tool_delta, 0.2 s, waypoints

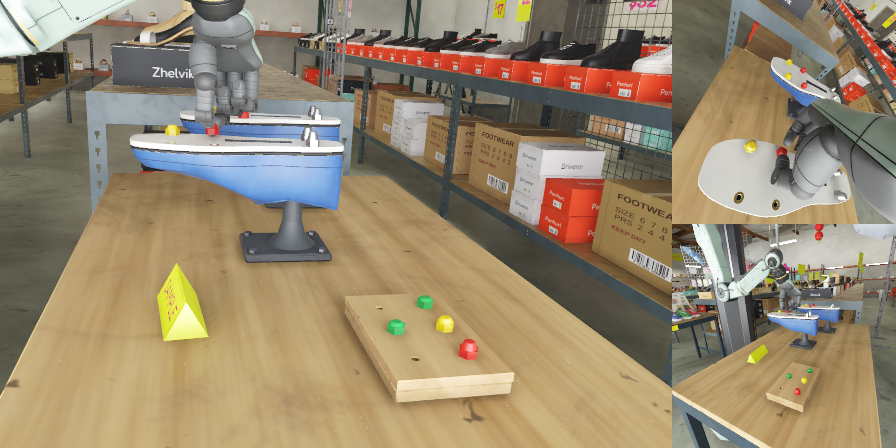R -159 132 849, -2 99 -14, 13 14 98, 8, tips 22 37 128, 24 76 130, 8 52 89, -13 49 80. Base. Camera 297, 2 29 96, 100 -6 0

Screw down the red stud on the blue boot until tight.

R500500503500501501496t500503500i501496500m500500500r500500500 B500500500
